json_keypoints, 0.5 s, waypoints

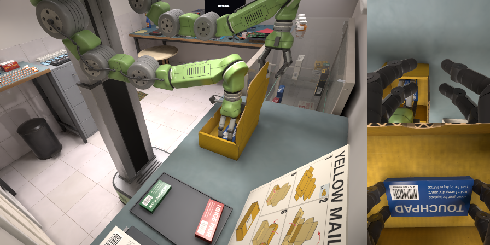R 605 -5 24, 4 0 -100, -1 100 0, 107, tips 19 -61 148, 18 62 148, -18 62 148, -18 -61 148. L 676 205 190, -2 -16 -99, 100 0 -2, 30, tips 18 23 147, 18 -23 147, -18 -23 147, -18 23 146. Base. Camera 818 -584 544, -48 63 -61, 83 54 -10
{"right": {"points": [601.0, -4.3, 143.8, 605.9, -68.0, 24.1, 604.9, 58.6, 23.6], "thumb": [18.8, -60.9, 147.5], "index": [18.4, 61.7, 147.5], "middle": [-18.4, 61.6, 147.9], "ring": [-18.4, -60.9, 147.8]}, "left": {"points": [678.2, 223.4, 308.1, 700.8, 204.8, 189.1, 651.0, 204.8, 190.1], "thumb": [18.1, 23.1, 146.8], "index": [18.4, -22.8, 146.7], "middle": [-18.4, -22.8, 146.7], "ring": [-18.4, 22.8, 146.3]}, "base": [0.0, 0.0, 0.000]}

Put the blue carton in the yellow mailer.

{"right": {"points": [599.8, -4.3, 139.3, 604.8, -71.2, 19.6, 603.9, 61.9, 19.2], "thumb": [18.9, -64.7, 147.5], "index": [18.4, 64.6, 147.6], "middle": [-18.4, 64.5, 148.1], "ring": [-18.4, -64.1, 147.8]}, "left": {"points": [677.5, 223.4, 308.5, 700.0, 204.8, 189.4, 650.0, 204.8, 190.4], "thumb": [18.1, 22.9, 147.2], "index": [18.4, -22.5, 146.9], "middle": [-18.4, -22.6, 147.0], "ring": [-18.4, 22.9, 146.7]}}
